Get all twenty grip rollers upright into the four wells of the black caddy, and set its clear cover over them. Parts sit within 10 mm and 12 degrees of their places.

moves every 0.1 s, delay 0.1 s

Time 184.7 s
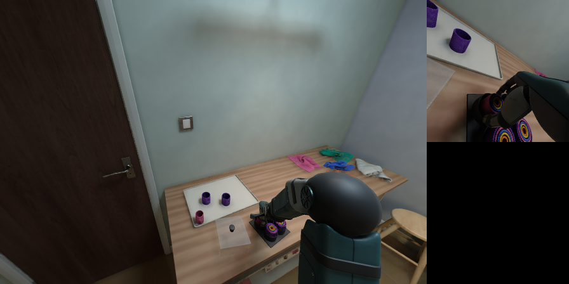C525 R563664376501600502519498598035t515513624i515581626m506544572e551542295

R493470500500498500500
R484463501500496500500m500500501
R468471503500492500500
R453485504500489500500
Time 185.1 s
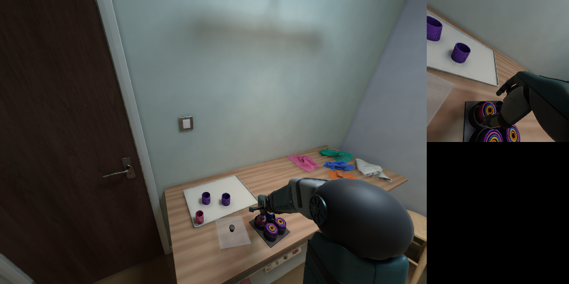C525 R556652377501600502513498599034t515513624i515581626m506543574e547537285

R445495505500487500500
R442499504500487500500
R441500504500487501500
R440501504500487501500
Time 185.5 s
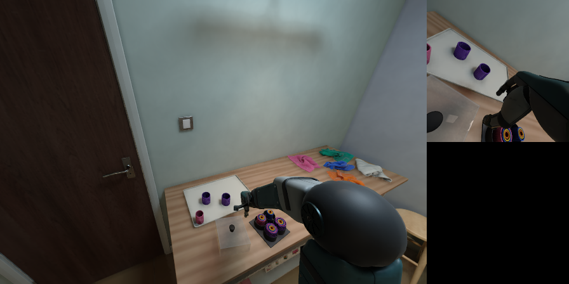C525 R533650379501600502493498600034t515513624i515581626m506543574e542537285

R440501504500487501500
R440500504500487501500
R440500504500488501500
R440501504500488501500
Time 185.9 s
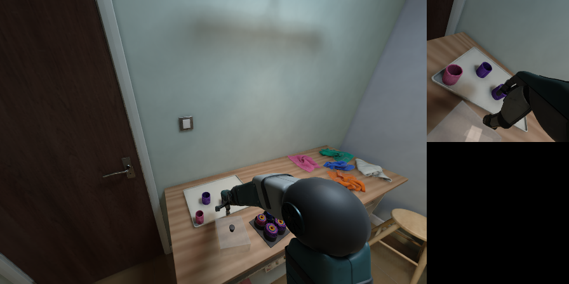C525 R509650381500600502475498597034t515513624i515581626m506543574e536539289

R441502504500489500500
R444503503500489500500
R452507502500491501500
R463510501500494501500
